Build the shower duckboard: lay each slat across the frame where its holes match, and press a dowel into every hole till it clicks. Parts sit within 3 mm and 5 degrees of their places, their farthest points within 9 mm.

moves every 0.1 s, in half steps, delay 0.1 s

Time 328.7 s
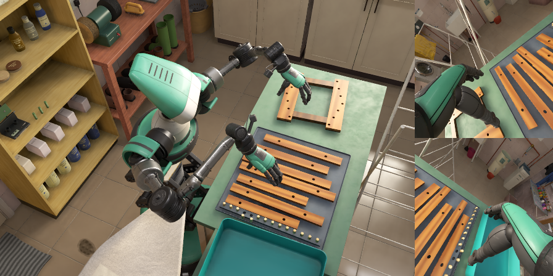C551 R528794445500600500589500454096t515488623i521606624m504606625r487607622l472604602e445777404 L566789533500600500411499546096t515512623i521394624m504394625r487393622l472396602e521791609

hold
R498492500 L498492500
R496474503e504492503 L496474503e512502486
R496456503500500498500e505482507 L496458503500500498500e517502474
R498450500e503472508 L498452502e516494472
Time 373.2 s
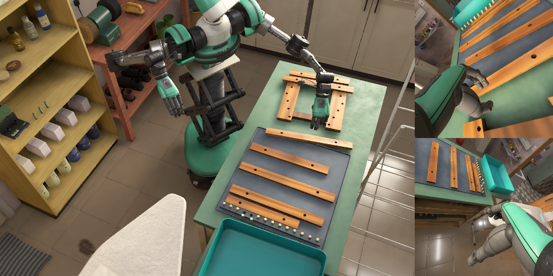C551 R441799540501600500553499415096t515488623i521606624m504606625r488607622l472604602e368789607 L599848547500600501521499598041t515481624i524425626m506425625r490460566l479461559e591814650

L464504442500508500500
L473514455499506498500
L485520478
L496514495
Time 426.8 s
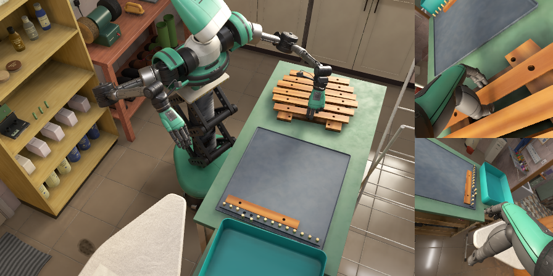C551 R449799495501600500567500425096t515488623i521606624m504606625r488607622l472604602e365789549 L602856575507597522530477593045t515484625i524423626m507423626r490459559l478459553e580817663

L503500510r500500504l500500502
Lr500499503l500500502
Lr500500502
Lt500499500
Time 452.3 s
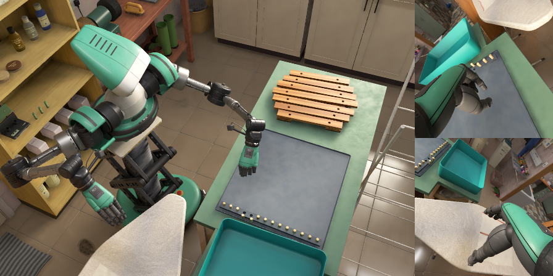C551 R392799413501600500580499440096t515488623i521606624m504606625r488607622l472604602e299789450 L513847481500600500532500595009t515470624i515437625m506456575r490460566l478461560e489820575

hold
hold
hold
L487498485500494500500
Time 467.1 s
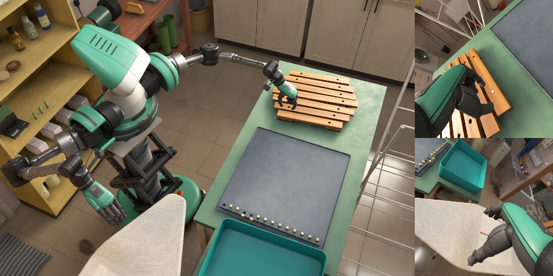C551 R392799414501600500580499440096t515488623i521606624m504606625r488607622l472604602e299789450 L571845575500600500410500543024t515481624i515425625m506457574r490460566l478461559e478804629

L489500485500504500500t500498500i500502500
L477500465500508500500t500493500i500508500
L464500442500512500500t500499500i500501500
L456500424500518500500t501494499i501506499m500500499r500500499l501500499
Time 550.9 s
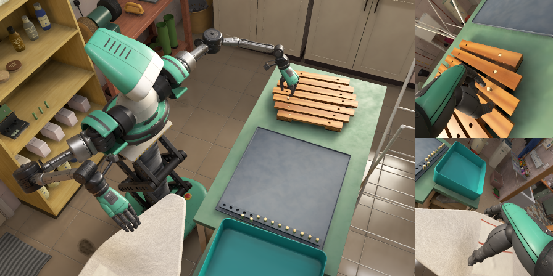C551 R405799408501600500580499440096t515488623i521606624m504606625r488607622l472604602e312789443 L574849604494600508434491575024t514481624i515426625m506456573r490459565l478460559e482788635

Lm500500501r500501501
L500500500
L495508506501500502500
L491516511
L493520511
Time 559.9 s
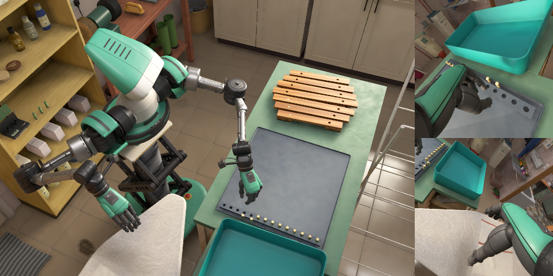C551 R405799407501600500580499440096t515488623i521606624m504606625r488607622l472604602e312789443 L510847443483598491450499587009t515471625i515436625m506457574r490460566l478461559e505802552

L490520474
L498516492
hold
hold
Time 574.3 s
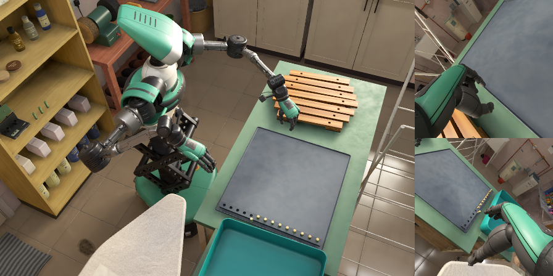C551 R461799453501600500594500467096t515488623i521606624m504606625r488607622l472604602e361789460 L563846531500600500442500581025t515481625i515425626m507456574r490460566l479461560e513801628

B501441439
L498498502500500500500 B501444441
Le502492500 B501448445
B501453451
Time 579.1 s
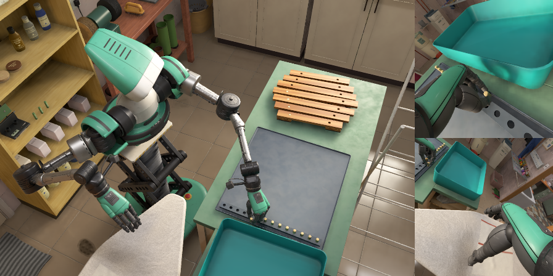C551 R405799407501600500580499440096t515488623i521606624m504606625r488607622l472604602e313789443 L519860432483598491450500587002t515466624i516442626m506456574r490460566l478461560e498807541

L500496500t500497499i500503499m500500497
L500486500r500500497l501500498
L500472500m500500498
L499456502
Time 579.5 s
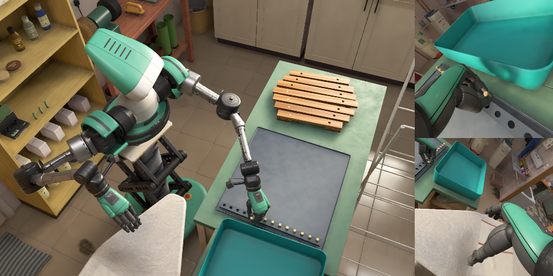C551 R405799407501600500580500440096t515488623i521606624m504606625r488607622l472604602e313789443 L519857432483598491450500587001t515466624i516442625m506456571r491460563l479461557e499805541

L499444502
L500446500
L500458500
L500478500
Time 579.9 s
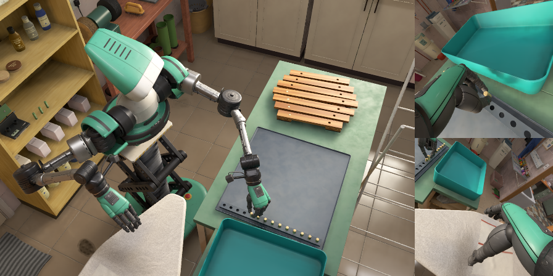C551 R405799407501600500580499440096t515488623i521606624m504606625r488607622l472604602e313789443 L518846432483598490450500587002t515466624i516442625m506456571r491460563l479461557e500801541

hold
L500500500
hold
B500501500
B500505504
B499512512
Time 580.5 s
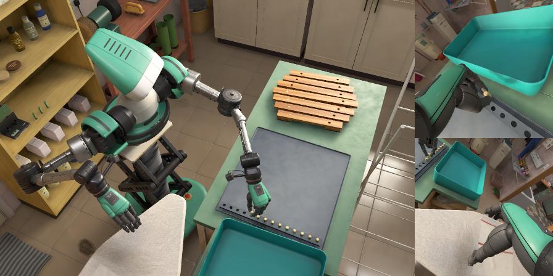C551 R406799407501600500580499440096t515488623i521606624m504606625r488607622l472604602e314789443 L519845432483598491450500587002t515466624i516442625m506456571r491460563l479461557e500801542

B498521520
B497531528
B497539536
B496546543
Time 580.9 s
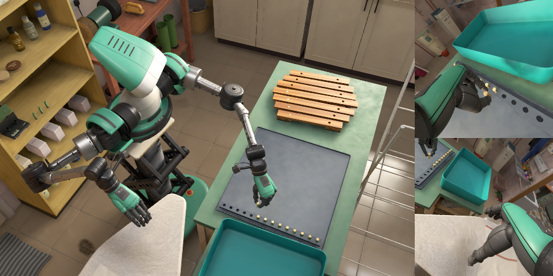C551 R419799416501600500584499446096t515488623i521606624m504606625r488607622l472604602e327789447 L530846448484598490444499583002t515466624i516442625m506456571r491460563l479461557e506801560

L503500505498500500500 B495552548
B494557552
B493560556
L498496504 B493562559
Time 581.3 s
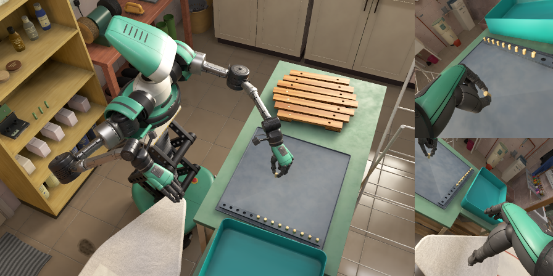C551 R448799441501600500591500458096t515488623i521606624m504606625r488607622l472604602e354789458 L554846489485598487433500574002t515466624i516442625m506456571r491460563l479461557e513801598

B493563560
B493563559
B493562558
B493560556
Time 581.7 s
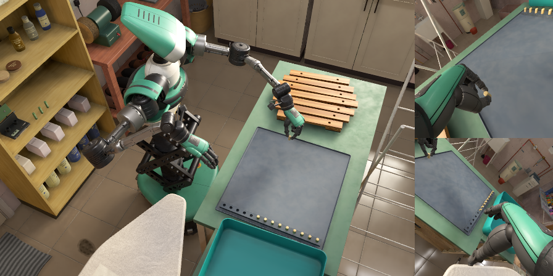C551 R478799475500600500597500475096t515488623i521606624m504606625r488607622l472604602e381789476 L573846541488598484421500561001t515466624i516442625m506456571r491460563l479461557e514801641

B494555552
B495550546
B496543540
B497536533
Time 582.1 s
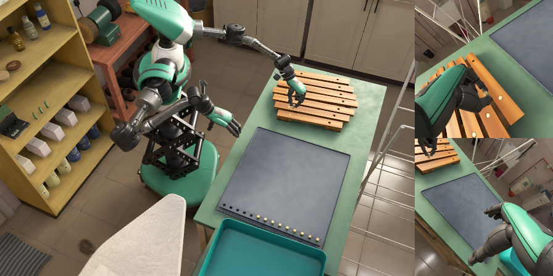C551 R497799509500600500599500489096t515488623i521606624m504606625r488607622l472604602e401789493 L582845587490598482413500549001t515466624i516442625m506456571r491460563l479461557e509801675

B498527526
B498519518
B499510509
hold
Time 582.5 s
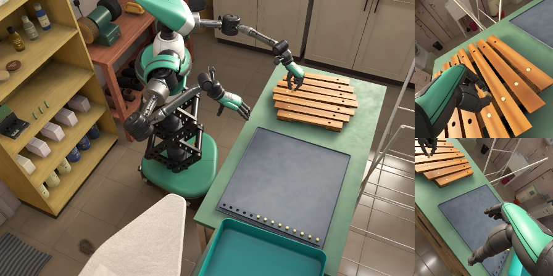C551 R504799525500600500600500496096t515488623i521606624m504606625r488607622l472604602e408789501 L583846609492598482410500543001t515466624i516442625m506456571r491460563l479461557e506801689

hold
hold
hold
hold
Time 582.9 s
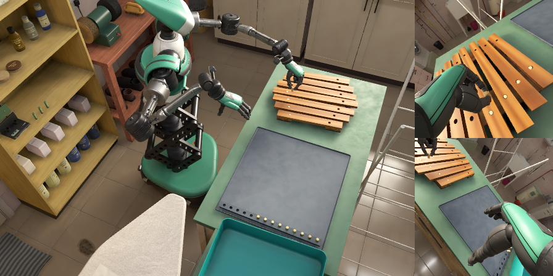C551 R504799523500600500600500496096t515488623i521606624m504606625r488607622l472604602e408789501 L583846608492598482410500543001t515466624i516442625m506456571r491460563l479461557e506801688

hold
hold
hold
L502498513502504501500
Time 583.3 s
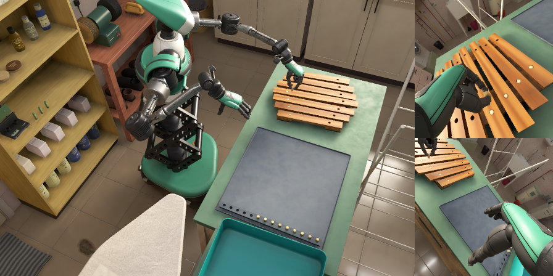C551 R504799524501600500600499496096t515488623i521606624m504606625r488607622l472604602e408789501 L583845609492598482410500543001t515466624i516442625m506456571r491460563l479461557e506801689

L505496531502510501500
L509492551501516503500t501497499r499499499l500500499
L511490564503520503500
L514494569503520503500
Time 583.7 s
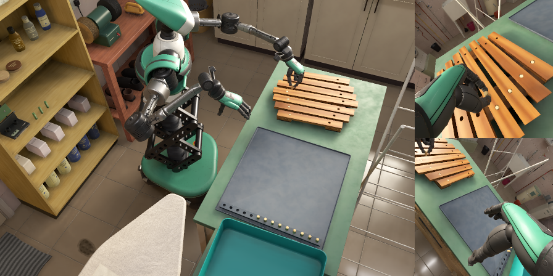C551 R504799524501600500600499496096t515488623i521606624m504606625r488607622l472604602e408789501 L585844616489598484414498550001t515466624i516442625m506456571r490459563l479461557e505801693

L510500560503520503500
L506510540503514503500
L503516518
L500512506
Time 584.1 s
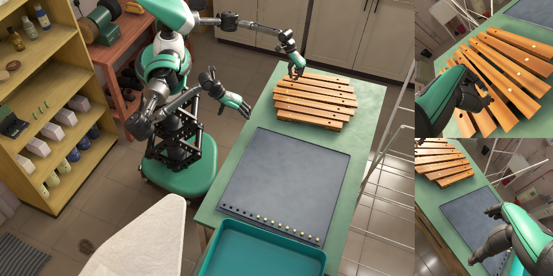C551 R504799524501600500600499496096t515488623i521606624m504606625r488607622l472604602e408789501 L586845627485598488420495560001t515466624i516442625m506456571r490459562l479461556e505802695

hold
L500500500
hold
L500502500
L500512500494500498500
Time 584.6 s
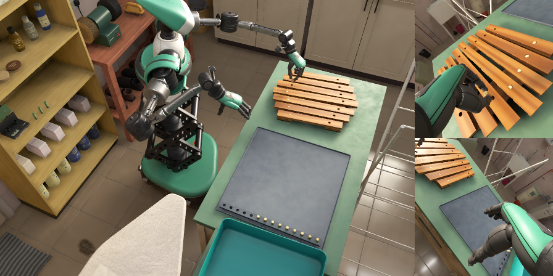C551 R504799524501600500600499496096t515488623i521606624m504606625r488607622l472604602e408789501 L586847628485598488420495560001t515466624i516442625m506456571r490459562l479461556e505802695

L499522502489500494500
L499526504491500495500
L499526502494500498500
L500520500
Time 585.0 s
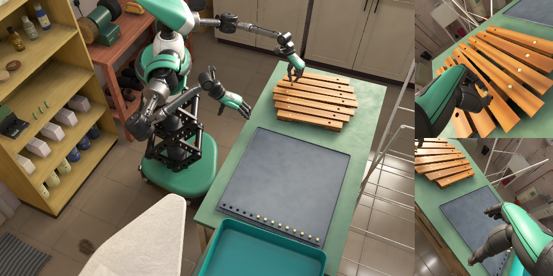C551 R504799524501600500600499496096t515488623i521606624m504606625r488607622l472604602e408789501 L586851628488598483420501560001t515466624i516442625m506456571r490459562l479461556e503807697

L500516500
hold
L500502500
hold
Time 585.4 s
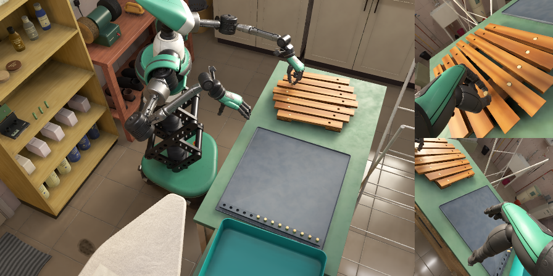C551 R504799524501600500600499496096t515488623i521606624m504606625r488607622l472604602e408789501 L586854628488598482420501560001t515466624i516442625m506456571r490459562l479461556e503808697

hold
L501504498
L501506496
L502506494
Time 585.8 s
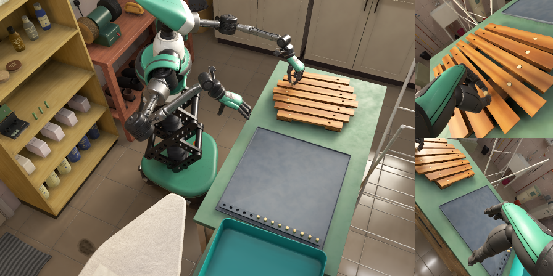C551 R504799524501600500600499496096t515488623i521606624m504606625r488607622l472604602e408789501 L587855627488598482420501560001t516466624i516442625m506456571r490459562l479461556e503808696

L502504494
hold
L500504500t500497500
hold
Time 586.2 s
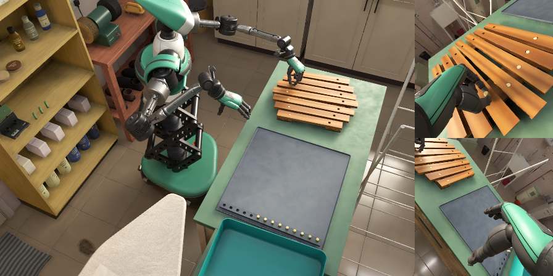C551 R504799524501600500600499496096t515488623i521606624m504606625r488607622l472604602e408789501 L587855627488598482420501560002t515466624i516443625m506456571r490459562l479461556e503808696

hold
hold
L500500500t500498500
Lt500499500i500501500
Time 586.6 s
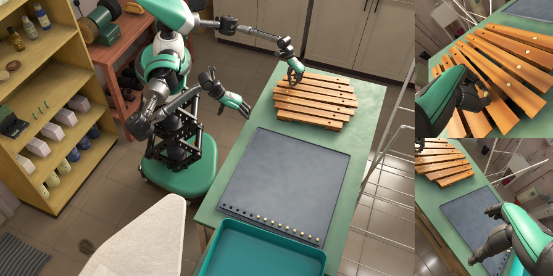C551 R504799524501600500600499496096t515488623i521606624m504606625r488607622l472604602e408789501 L587855627488598482420501560002t515466624i516443625m506456571r490459562l479461556e503808696

L502500501t500501500i500499500
L502498501t500501500i500499500
L500486500t500502500i500498500
L498476499503500499500t500503500i499497500e501482509
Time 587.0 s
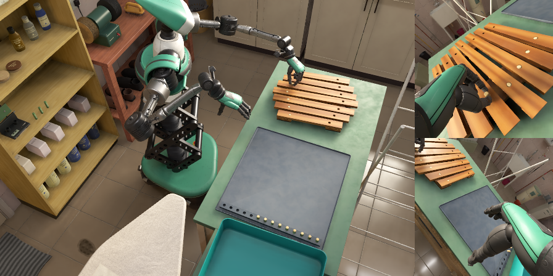C551 R504799524501600500600499496096t515488623i521606624m504606625r488607622l472604602e408789501 L587855627488598482420501560004t515468625i516442625m506456571r490459562l479461556e503808696

L495476503507500498500t500506500i499493500m500500501r500500501l500500501
L491484503513500498500t500510500i499488500m500500502r500500502l500500502
L489490503518502497500t500510500i500487500
L489490501518502497500m500500502r500500502l500500502
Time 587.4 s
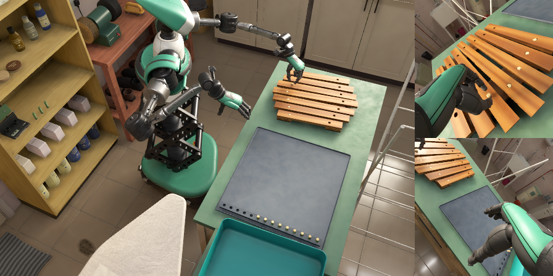C551 R504799524501600500600499496096t515488623i521606624m504606625r488607622l472604602e408789501 L586851627489599489420498560016t515476625i515433625m507456572r490459564l478461558e504804697

L491492503518500497500
L491492503518500497500r500500502
L491494503515500499500m500500501
L493492502511500497500
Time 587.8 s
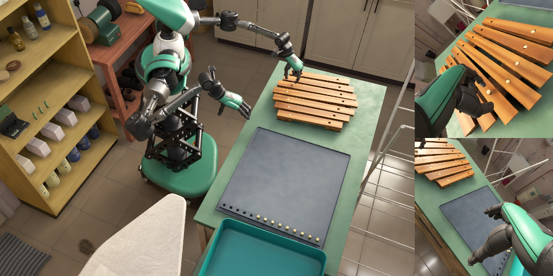C551 R504799524501600500600499496096t515488623i521606624m504606625r488607622l472604602e408789501 L584849629491600502421492560024t515480625i515426625m507456574r490459566l478461559e505801697

hold
hold
hold
L489510507502502501500
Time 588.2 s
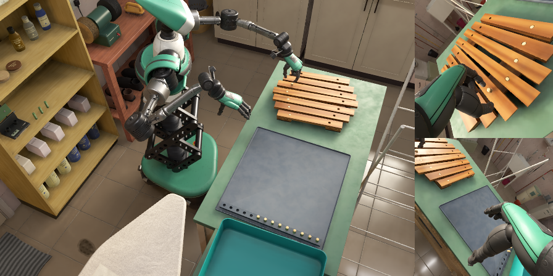C551 R504799524501600500600499496096t515488623i521606624m504606625r488607622l472604602e408789501 L583849629492600505420490560024t515481625i515426625m507456574r490459566l478461559e505800697

L483518514
L488524513
L494524505
L497532501
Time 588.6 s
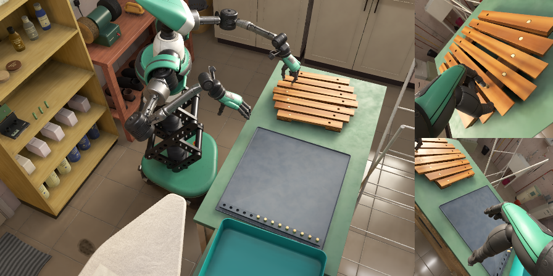C551 R504799524501600500600499496096t515488623i521606624m504606625r488607622l472604602e408789501 L581852631493600506421491560024t515481625i515427625m507456574r490459566l478461559e504802700

L499546504i500498501
L498558506i500497501
L498568508
L496570513i500493502
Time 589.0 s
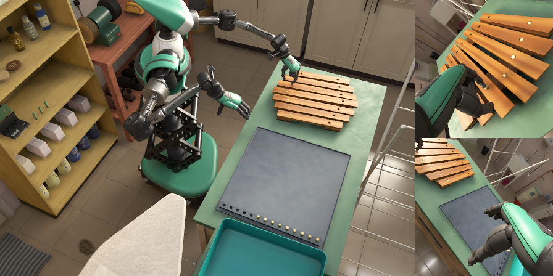C551 R503799524501600500600499496096t515488623i521606624m504606625r488607622l472604602e408789501 L582852630496600503421495561022t515481625i515431623m507456574r490459566l478461559e503804700

L506504500501500503500
L509506499499500502500i499491504
Li499492503
Li500501500
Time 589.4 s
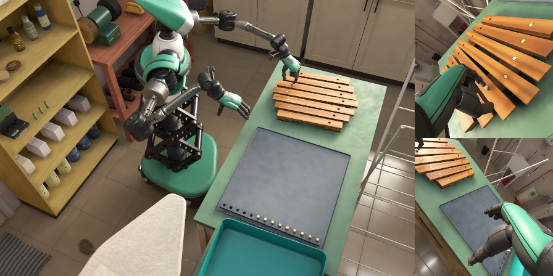C551 R505799524500600500600500496096t515488623i521606624m504606625r488607622l472604602e408789501 L583854630497600501421497561026t515481625i515423626m507456574r490459566l478461559e503805701

L496492501502500501500i500504499
L494492500
L491486503505500504500t500499500
L488478505506500506500
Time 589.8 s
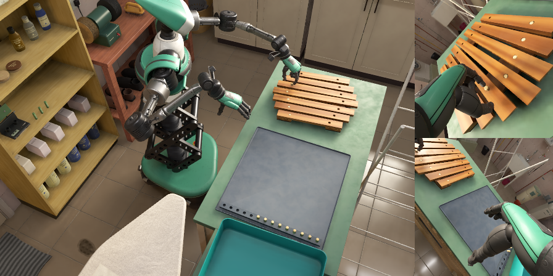C551 R504799524501600500600499496096t515488623i521606624m504606625r488607622l472604602e408789501 L582853630496600503421495561025t515481625i515425626m507456574r490459566l478461559e503804700

L493468502502498501500
L496466499496498492500
L501470498494500492500
L503482499494500494500
